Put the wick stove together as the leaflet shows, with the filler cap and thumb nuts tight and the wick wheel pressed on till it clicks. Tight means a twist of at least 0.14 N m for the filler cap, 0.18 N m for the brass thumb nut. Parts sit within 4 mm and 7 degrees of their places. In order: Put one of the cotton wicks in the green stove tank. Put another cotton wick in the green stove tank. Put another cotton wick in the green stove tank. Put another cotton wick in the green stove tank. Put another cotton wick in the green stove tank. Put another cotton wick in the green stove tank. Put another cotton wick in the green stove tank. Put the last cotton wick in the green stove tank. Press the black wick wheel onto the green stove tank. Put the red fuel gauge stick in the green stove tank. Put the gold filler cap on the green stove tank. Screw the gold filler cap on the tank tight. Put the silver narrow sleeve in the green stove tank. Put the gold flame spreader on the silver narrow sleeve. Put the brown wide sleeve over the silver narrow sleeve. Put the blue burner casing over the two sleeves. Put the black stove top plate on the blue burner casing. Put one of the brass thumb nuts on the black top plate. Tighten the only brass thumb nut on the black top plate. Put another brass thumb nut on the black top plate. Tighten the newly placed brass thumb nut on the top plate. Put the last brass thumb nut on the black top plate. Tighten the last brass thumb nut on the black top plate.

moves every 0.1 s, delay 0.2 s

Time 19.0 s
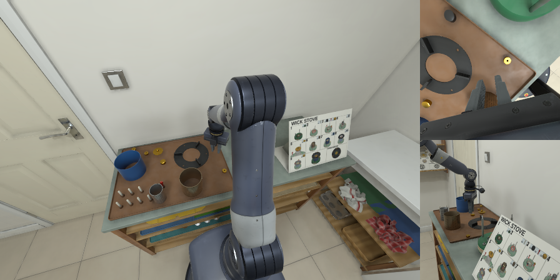C546 R507649375501600500591500459022e521538311 E484545

R454500472500516500500
R455501472500516500500
R454501472500516501500
R454501472500516501500
R454501472500516501500
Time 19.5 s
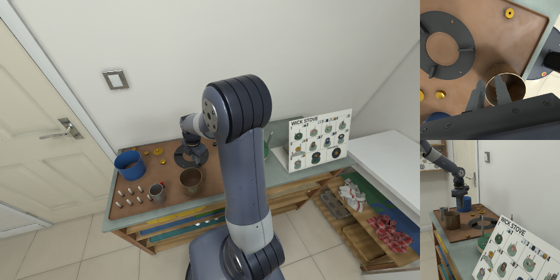C546 R481650360501600500574500432022e512536303 E484545

R454502472500515501500
R454503472500515500500
R454504472500515500500
R454505472500514501500
R456507473500513501500
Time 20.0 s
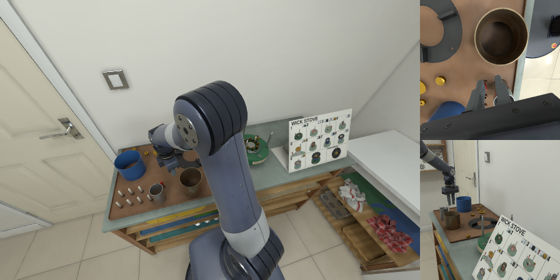C546 R453651343501600501549500413022e498538298 E484545

R455508473500513501500
R462513477500510501500
R474519484500506501500
R486524491500503501500
R495527496
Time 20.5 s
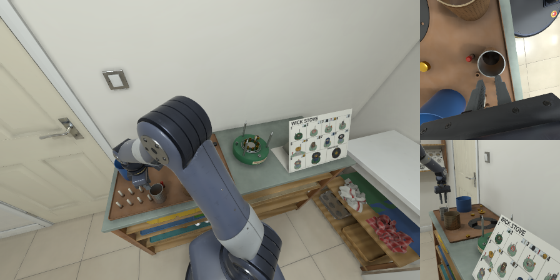C545 R430657329500600501529501404022e485544295 E484545

R500523499
R501511500
R502502500500500500500
hold
R501499500
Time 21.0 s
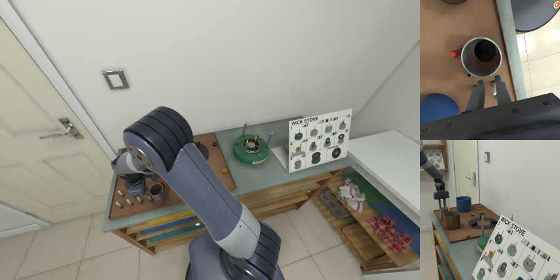C546 R428667327500600501527501404022e480548297 E484545

R501503500
R502512499
R503517499
R502517500
R501512500
R501506500
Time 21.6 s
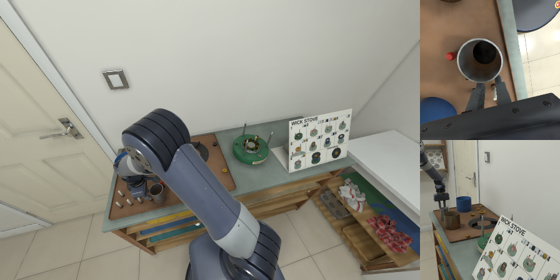C546 R428672327500600500527500404022e478550299 E484545

hold
hold
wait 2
R502499500
hold
hold
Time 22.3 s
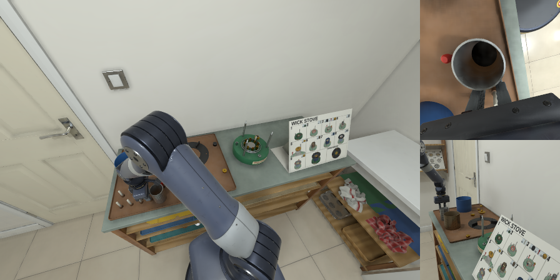C546 R428675327500600501527500404022e476552300 E484545

hold
R501499500500500500478
hold
hold
hold
hold
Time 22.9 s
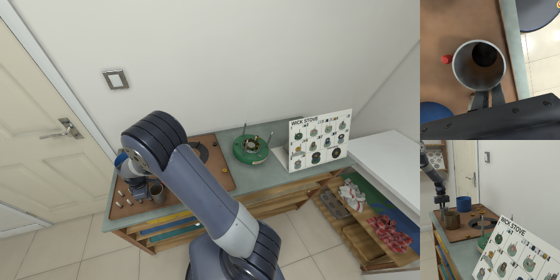C546 R429675327500600500527500404008e476552300 E484545

hold
R501493500
R501481500
R501466500
R501455500
R503450501
R506454504499498500500
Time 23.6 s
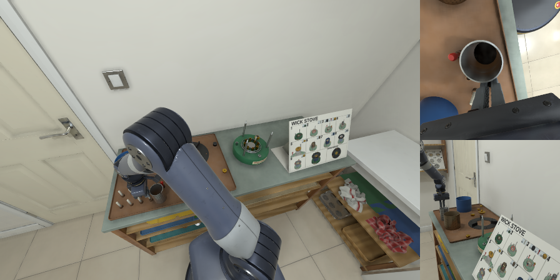C546 R429665327500600501527501404008e483546296 E484545

R514462512499494500500
R526469522500490500500
R537478528500486500500
R542486530500484499500
R546490531500483499500
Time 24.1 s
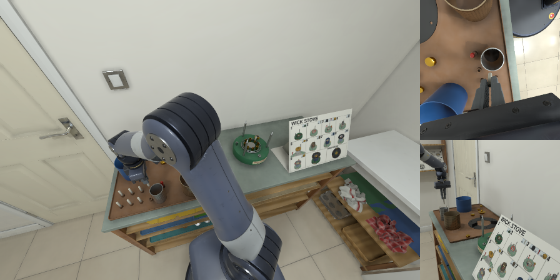C545 R436644335499600500537501407008e496538294 E484545

R546492530500483500500
R547494530500482500500
R548495529500481500500
R549497528500481499500
R548497527500481499500
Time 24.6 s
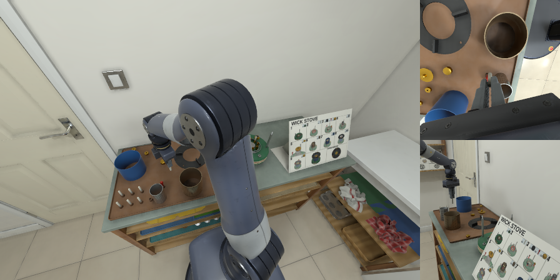C546 R461639352499600500566500425008e508534297 E484545

R546498526500481500500
R546499525500481500500
R546499524500481500500
R546499524500481500500
R547500524501480500500
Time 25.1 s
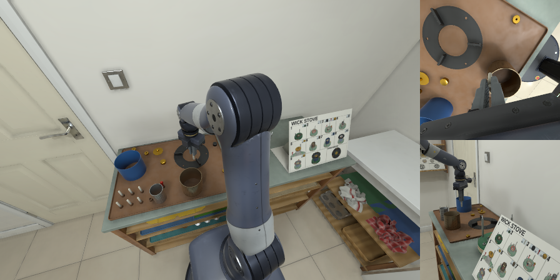C546 R484638365499600500586500450008e515534301 E484545

R546501523501480500500
R547501523500481499500
R547501522500481499500
R546502522500481500500
R548502522500481500500
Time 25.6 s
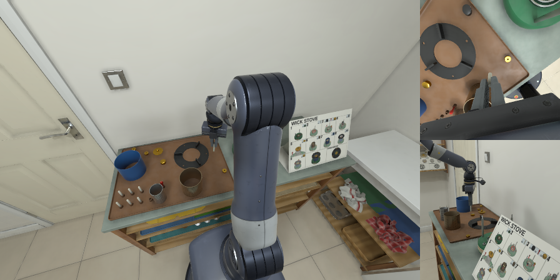C546 R509638378499600500599501484008e523536307 E484545

R548503522501481500500
R549504522501481500500
R550504522500481500500
R550505522500481500500
R551506522500482499500
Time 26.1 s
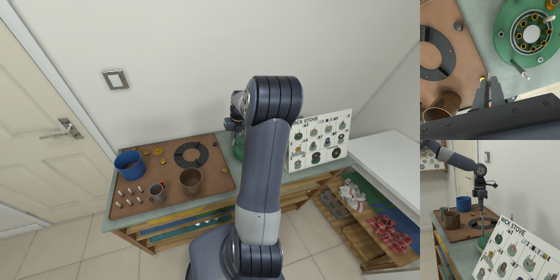C546 R538640392499600500597501523008e535542319 E484545

R551508522500483499500
R550511521501484500500
R548514519501485500500
R538517515500488500500
R525520510500492500500
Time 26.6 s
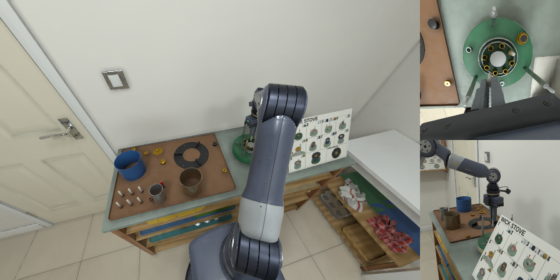C546 R563644403499600499586501551008e545551328 E484545

R513517504
R505508501501499499500
hold
hold
hold
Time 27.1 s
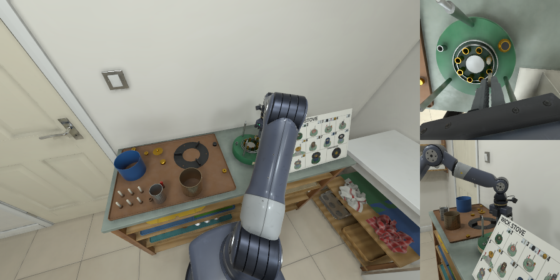C546 R575653408499600500579501562008e552559334 E484545

hold
R499499498
R498499498
hold
hold
hold
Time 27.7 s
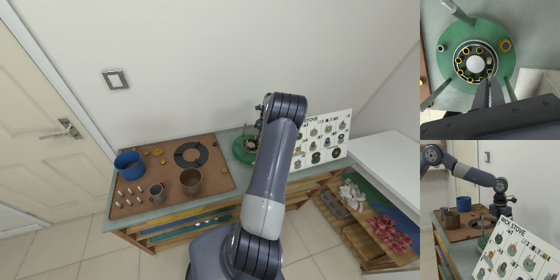C546 R575653408500600500579500562008e552559334 E484545

R500505499
R500512499
R500515499
R500514499
R500514499
R500513499
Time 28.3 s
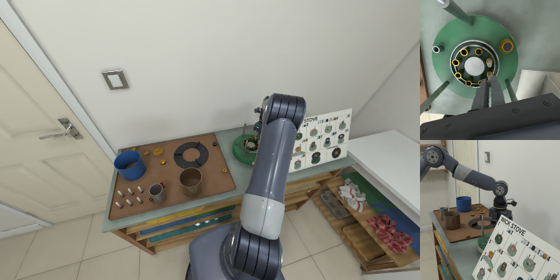C546 R575658408500600500579501562008e552561335 E484545

R500507499
R500501499
hold
hold
R500500499500500500514
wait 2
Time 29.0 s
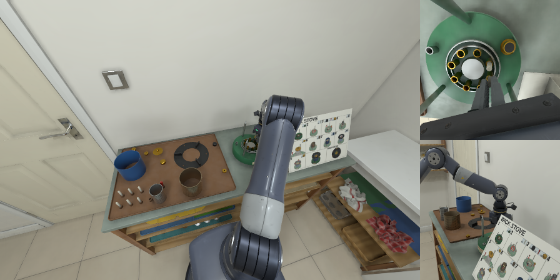C546 R575662408500600500579500562008e553563337 E484545

hold
R499493499
R498483499
R489478496
R473482491
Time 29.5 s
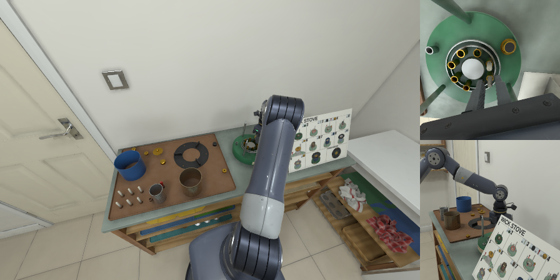C546 R574661408500600500579501561022e552561336 E484545

R459488487
R453493484
R450495483
R448496482
R448497482
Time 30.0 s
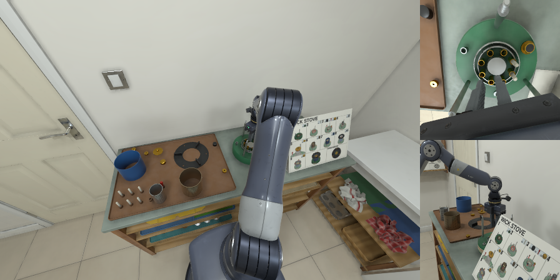C546 R559654403500600500579500561022e544553331 E484545

R449498482
R449498481
R450499481
R449499481
R450500481
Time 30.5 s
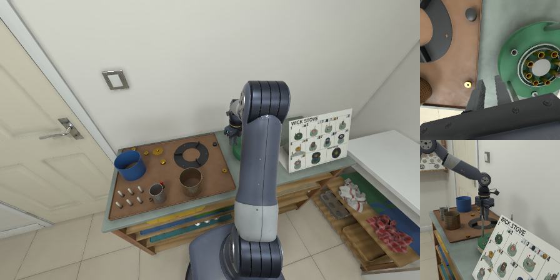C546 R531653393500600500579500561022e531546324 E484545

R450500481500500500500
R451501480
R449500480
R451501480
R451501479
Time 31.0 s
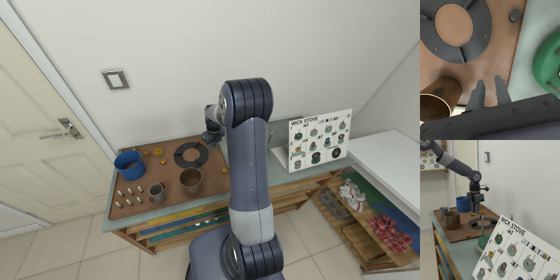C546 R503653383500600500579500561022e519542318 E484545

R450502479
R450502479
R452502478
R453502478
R451502478
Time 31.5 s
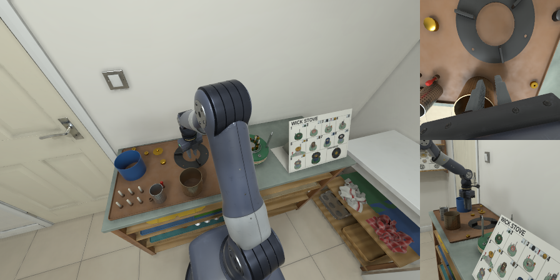C546 R473654371500600500579500561022e505543313 E484545

R451503477
R453503476501500500500
R453504476
R454504476
R453506475
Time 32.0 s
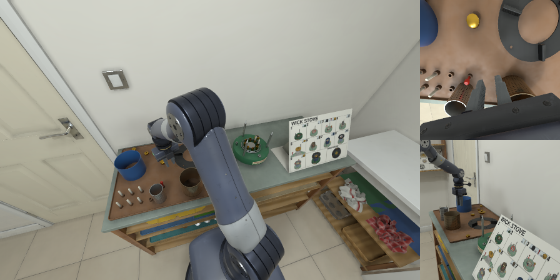C546 R447656358501600500579499561022e491546308 E484545

R455507474
R457508474
R458511473
R467515477
R480519484
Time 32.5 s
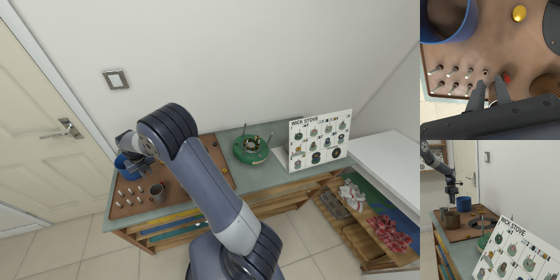C546 R421660344501600500579499561022e477554304 E484545

R491515492
R497507497
hold
hold
hold
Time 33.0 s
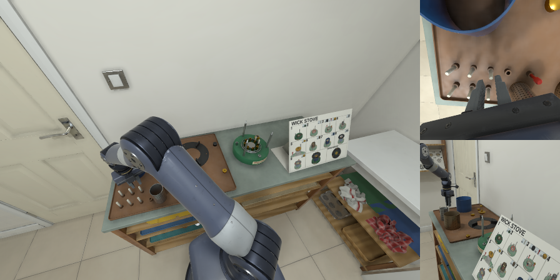C546 R413667338500600500579500561022e472558303 E484545

hold
hold
R503499500
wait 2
R501499500
hold
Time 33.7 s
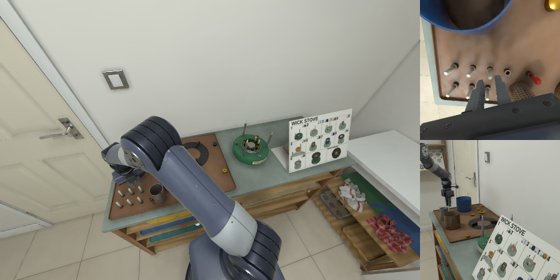C546 R414667338500600500579500561022e472558303 E484545

R501500500
R501507500
R501515499
R502518499
R502516499
R501509500
hold
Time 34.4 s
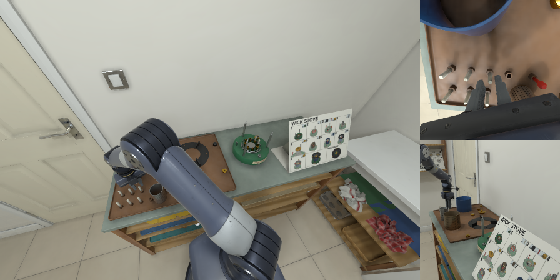C546 R414674338500600500579500561022e470561305 E484545

hold
hold
R501499499500500500478
hold
hold
hold
